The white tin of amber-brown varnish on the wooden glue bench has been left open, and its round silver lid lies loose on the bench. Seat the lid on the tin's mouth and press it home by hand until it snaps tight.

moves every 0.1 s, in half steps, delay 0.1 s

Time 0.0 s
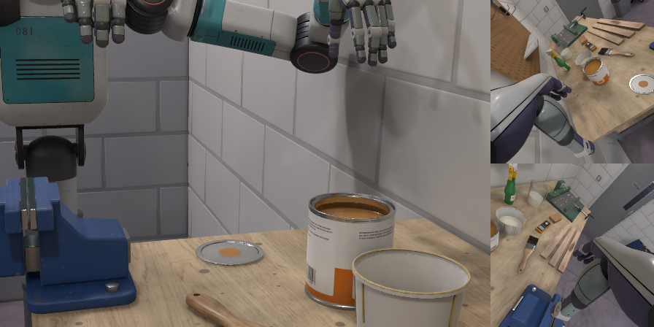C514 R459514456500600500530500404093t515490622i521603619m504605623r487605619l472601598e378500496 L540525528500600500470500595093t515510622i521397619m504395623r487394619l472398598e535528615

hold
L493514491494502497500t500496500i500503501m500504500r500504500l500502501
R500498500 L480538479484506496500t500493500i500506502m500507500r500507500l500505503
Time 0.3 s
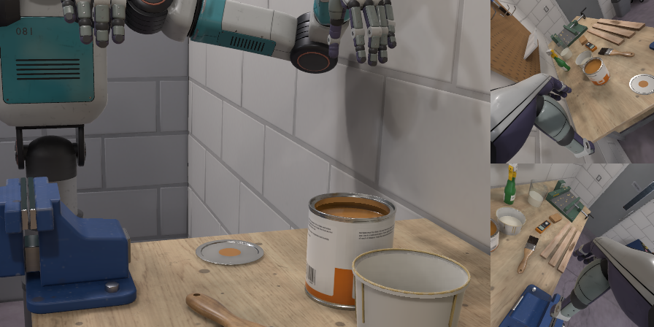C514 R459514456500600500530500404093t515490622i521603619m504605623r487605619l472601598e378500496 L540525527500600499470501595093t515510622i521397619m504395623r487395619l472399598e535528615

L468556466480508496500t500490500i500509503m500510500r500510500l500507504
L461564457480510496500t500490500i500510503m500511500r500510500l500507503
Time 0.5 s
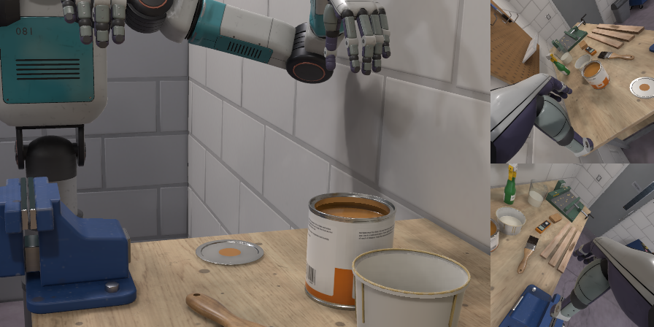C514 R460514456500600500530500405093t515490622i521603619m504605623r487605619l472601598e378500496 L537531524502600492473508596089t515504622i521401620m504400623r488400620l472402600e534533615

L454560448484510496500t500489500i500511502m500511500r500511500l501507503
L449556441488512497500t500489500i500511501m500511500r500511500l501507503
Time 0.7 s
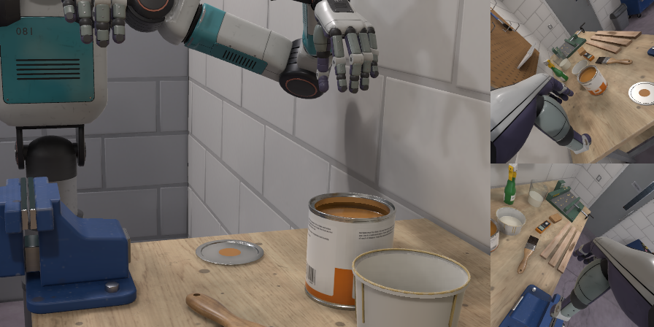C514 R460514456500600500530500405093t515490622i521603619m504605623r487605619l472601598e378500496 L533538518503599485477515596076t515498622i521407622m504407623r488407620l472407603e531541615

L447550439492514497500t500490500i500511501m500511500r500511500l500506502
L445548437494512499500t500493500i500510500m500511500r500511500l500507502
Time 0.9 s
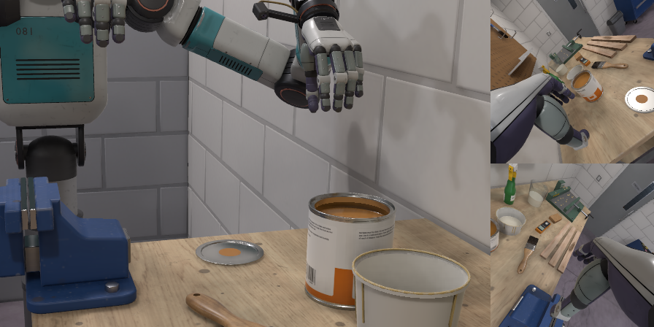C514 R460514456500600500530500405093t515490622i521603619m504605623r487605619l472601598e378500496 L527544512504598482482518597062t515491622i521415623m504414623r488414620l472411604e530546612

L445548437496512500500t500494500i500510500m500511500r500511500l500508502e478540451
L445550439498512500500t500495500i500509500r500510500l500507502
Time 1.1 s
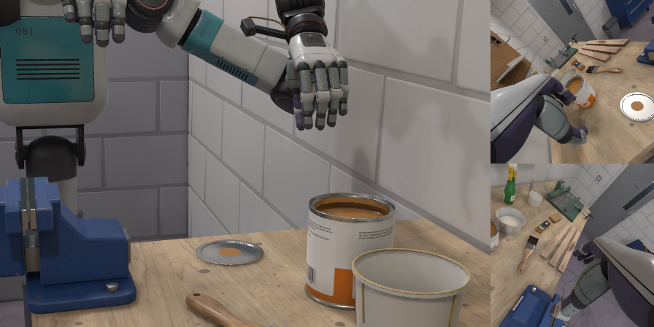C514 R460514456500600500530500405093t515490622i521603619m504605623r487605619l472601598e378500496 L521549504503598480486520597050t515487622i521421623m504421623r488421620l472415605e528550608

L447552441502512500500t500494500i500504500m500505500r500505500l500507502
L447554441506512501500t500493500i500504500m500504500r500503500l500508501
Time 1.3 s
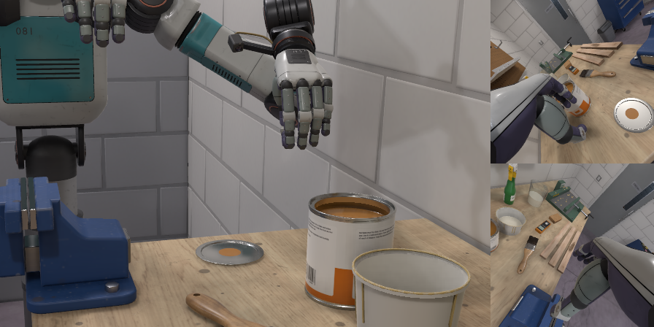C514 R460514456500600500530500404093t515490622i521603619m504605623r487605619l472601598e378500496 L515555498502598480491520598042t515483622i521427623m504426623r488427620l472420607e525554602

L449554441506512501500t500493500l501504501
L451558441506512501500t500492498i500508499m500505499l501504500
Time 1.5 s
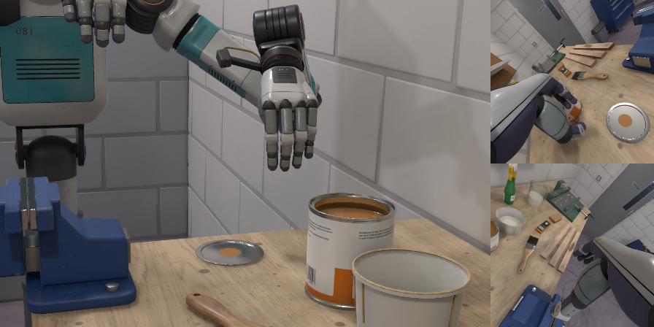C514 R460514456500600500530500404093t515490622i521603619m504605623r487605619l472601598e378500496 L509561491501599483495517598035t515479622i521429623m504429623r488428620l472425608e522557595

L456562446506512501500t500500499i500501500m500501500r500501500
L462566451504510500500t500499500
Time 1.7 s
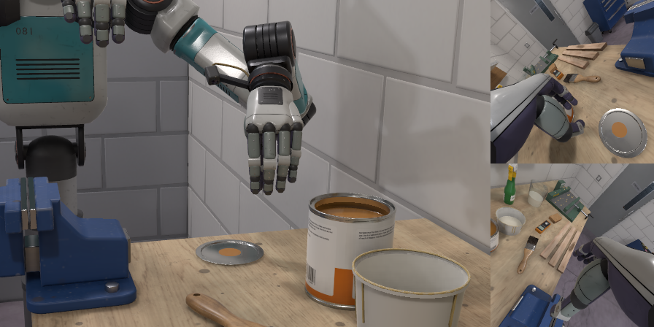C514 R460514456500600500530500404093t515490622i521603619m504605623r487605619l472601598e378500496 L504568484500599485500515599028t515475621i521433623m504431623r488429620l473427608e519560589

L469560460502508500500
L477548471502506500500m500499500
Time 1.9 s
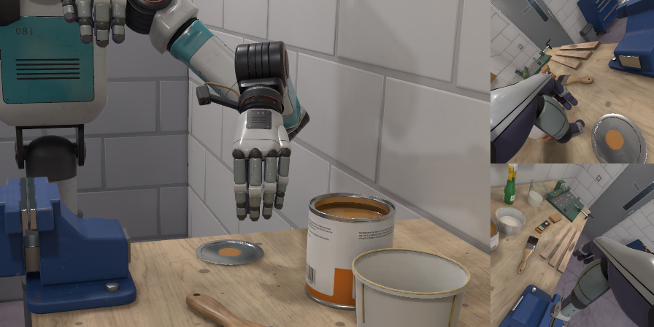C514 R460514456500600500530500405093t515490622i521603619m504605623r487605619l472601598e378500496 L500575479499599487504513599030t515476622i521431623m504431623r488429620l473428607e516562585

L488530482
L497510494500502498500
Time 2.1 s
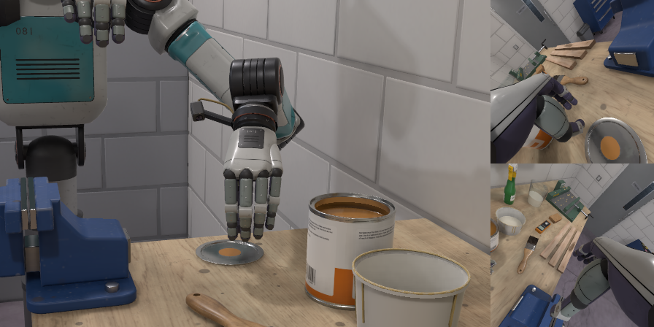C514 R460514456500600500530500405093t515490622i521603619m504605623r487605619l472601598e378500496 L498580476499599488506512599030t515475622i521430623m504430623r488430620l473428607e513564582

hold
L500498502500500500500
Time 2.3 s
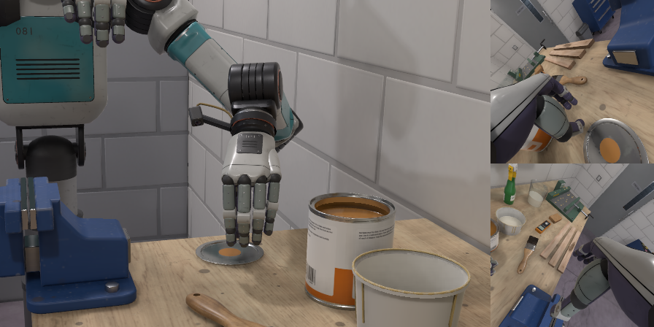C514 R460514456500600500530500405093t515490622i521603619m504605623r487605619l472601598e378500496 L498581476500599488506512599030t515475622i521430623m504430623r488430620l473428607e512565581

hold
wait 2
L498498502
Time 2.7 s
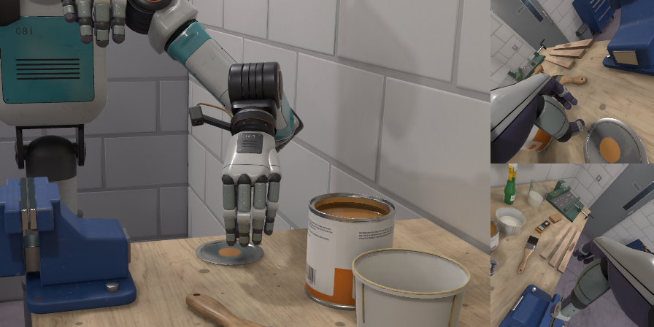C514 R460514456500600500530500405093t515490622i521603619m504605623r487605619l472601598e378500496 L498581476500599488506512599030t515475622i521430623m504430623r488430620l473428607e512564581

hold
hold
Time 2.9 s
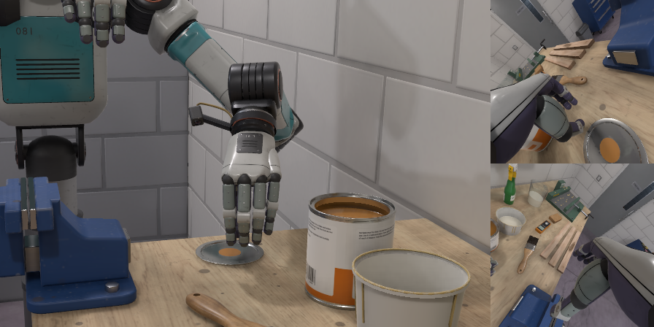C514 R460514456500600500530500405093t515490622i521603619m504605623r487605619l472601598e378500496 L498581476499599488506512599030t515475622i521430623m504430623r488430620l473428607e512565581

R498500504
L498496504
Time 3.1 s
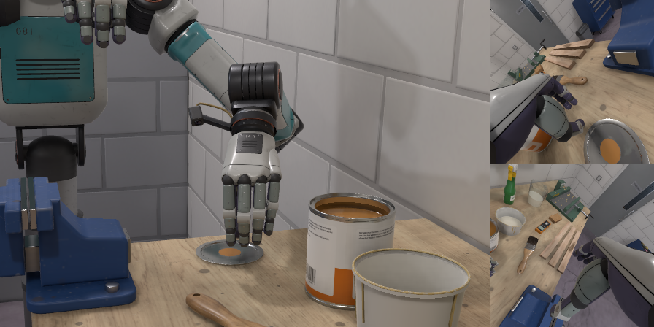C514 R460514455500600500530500404093t515490622i521603619m504605623r487605619l472601598e378500496 L498581476499599488506512599030t515475622i521430623m504430623r488430620l473428607e512565581

L502500498
L508514483
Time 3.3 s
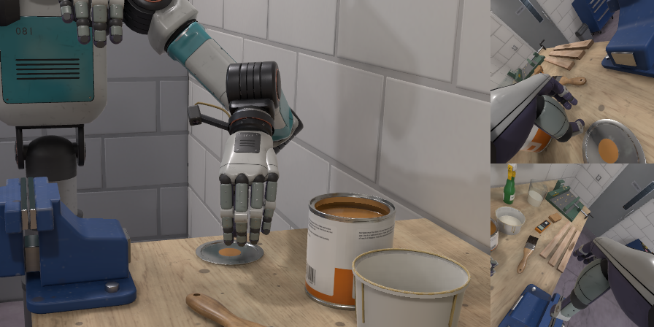C514 R459514456500600500529500404093t515490622i521603619m504605623r487605619l472601598e378500496 L497580476500599488506512599030t515475622i521430623m504430623r488430620l473428607e512565581

R500498500 L511526473
R498498502 L509534477
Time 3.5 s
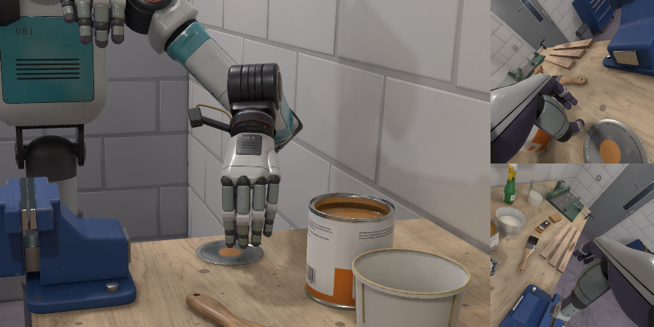C514 R460514456500600500530500404093t515490622i521603619m504605623r487605619l472601598e378500496 L498582474499599488506512599030t515475622i521430623m504430623r488430620l473428607e512565580

L505536491
L500532500
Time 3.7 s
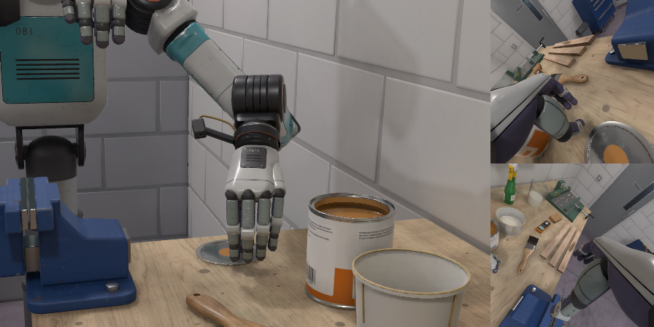C514 R460514456500600500530500405093t515490622i521603619m504605623r487605619l472601598e378500496 L500586472499599489506511599030t515475622i521430623m504430623r488430620l473428607e511565579

L496522503
R498500498 L492512513
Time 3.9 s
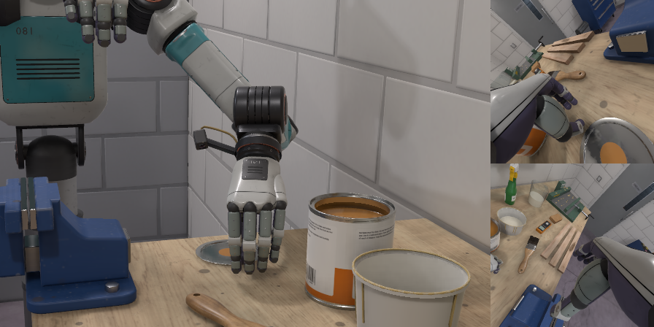C514 R460514457500600500530500405093t515490622i521603619m504605623r487605619l472601598e378500496 L500589472499599488506512599030t515475622i521430623m504430623r488430620l473428607e510566580

R500498502 L491504525
R500498502 L491504527
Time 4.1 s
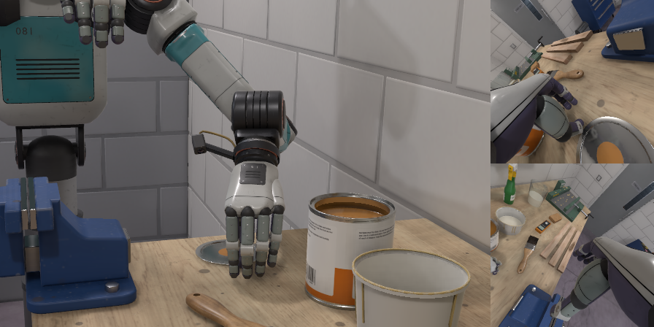C514 R459514456500600500530500404093t515490622i521603619m504605623r487605619l472601598e378500496 L499590473500599488506512599028t514473621i521430623m504430623r488430620l473428607e510567581

R500498502 L490502529t501504501
L490502531
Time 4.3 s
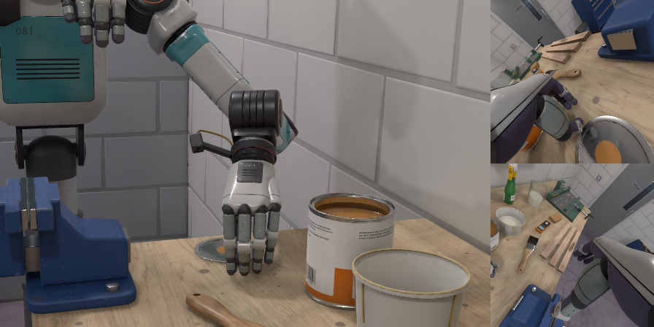C514 R459514456500600500530500404093t515490622i521603619m504605623r487605619l472601598e378500496 L498591475500599488506512599026t515472621i521430623m504430623r488430620l473428607e510568583

L492502533t500506502
L489502537
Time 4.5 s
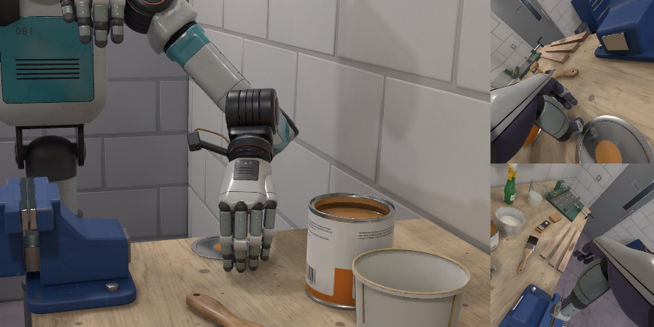C514 R459514456500600500530500404093t515490622i521603619m504605623r487605619l472601598e378500496 L497591478500599488506512599027t515472621i521430623m504430623r488430620l473428607e511568586

R500500500 L489504537t500506502
L490504533t500506501
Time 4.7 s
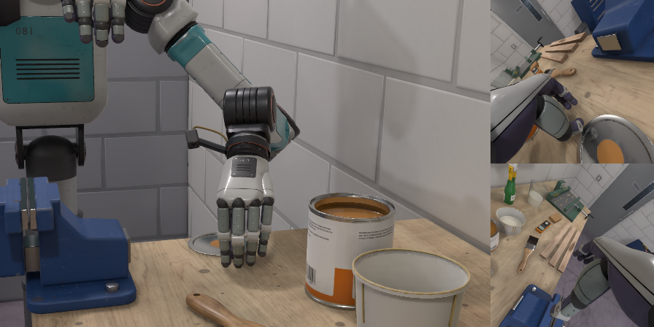C514 R459514456500600500530500404093t515490622i521603619m504605623r487605619l472601598e378500496 L496590482500599488506512599027t515473622i521430623m504430623r488430620l473428607e512568589

L493504525t500507501
L496504516
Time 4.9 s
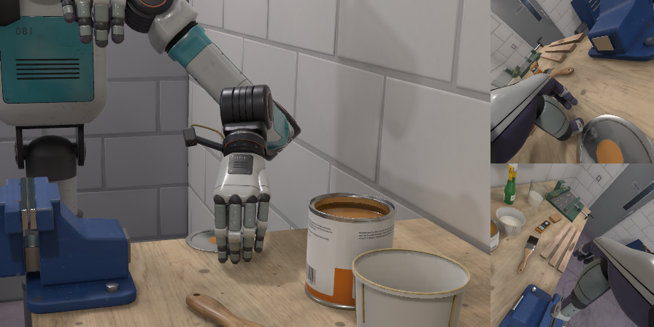C514 R459514456500600500530500405093t515490622i521603619m504605623r487605619l472601598e378500496 L495590485500599488506512599027t515473622i521430623m504430623r488430620l473428607e512569592

Lt501507501
Lt501507501
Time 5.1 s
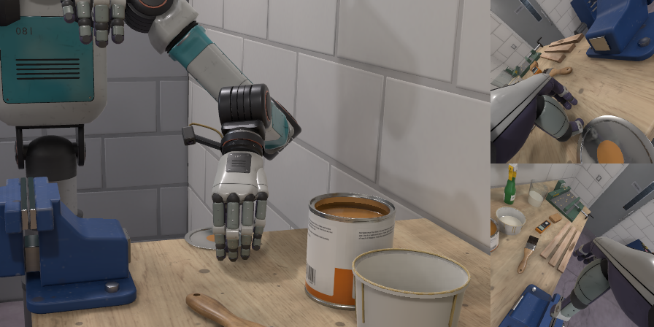C514 R459514456500600500530500405093t515490622i521603619m504605623r487605619l472601598e378500496 L494590487500599488506512599028t515473622i521430623m504430623r488430620l473428607e513569594

hold
L500500500498500500500t501507502
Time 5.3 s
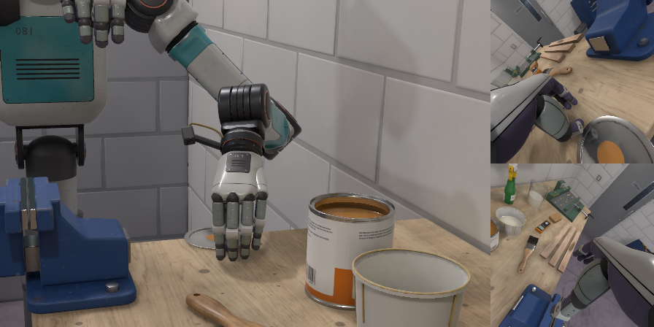C514 R459514456500600500530500405093t515490622i521603619m504605623r487605619l472601598e378500496 L494590487500599488506512599029t515474622i521430623m504430623r488430620l473428607e513569594

L503488494490500501500
L503474492480500501500
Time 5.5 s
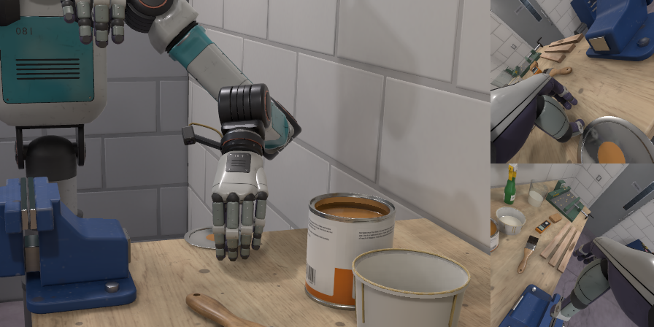C514 R459514456500600500530500405093t515490622i521603619m504605623r487605619l472601598e378500496 L494590487500599487506513599030t515476622i521430623m504430623r488430620l473428607e513569594

L495466507469504502500t500499500
L487468527465506504500t499496499
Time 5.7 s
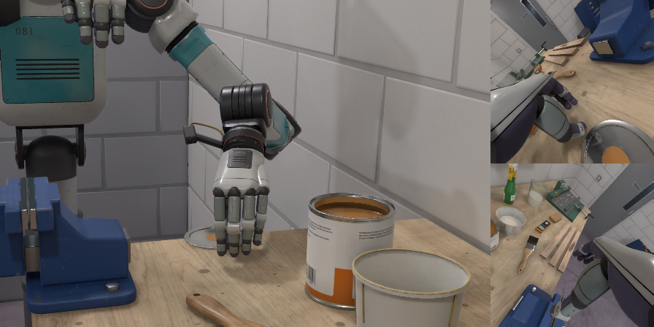C514 R459514456500600500530500405093t515490622i521603619m504605623r487605619l472601598e378500496 L495588486499598480506520598035t516480623i521430623m504430623r488430620l473428607e513569596

L485476538463504503500t499495499
L488484545463504503500
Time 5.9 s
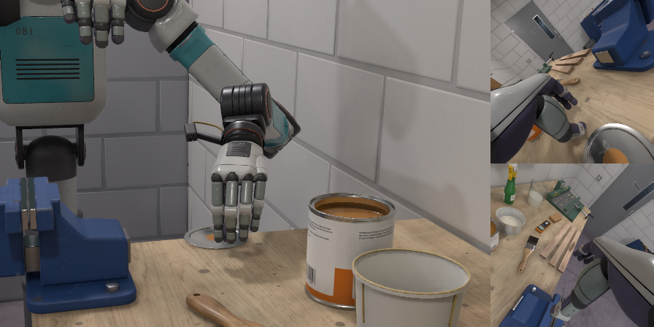C514 R459514456500600500530500405093t515490622i521603619m504605623r487605619l472601598e378500496 L493584488497595468508532594034t516479623i521430623m504430623r488430620l473428607e513570603

L495492554463502503500
L502494561463502503500e477504606
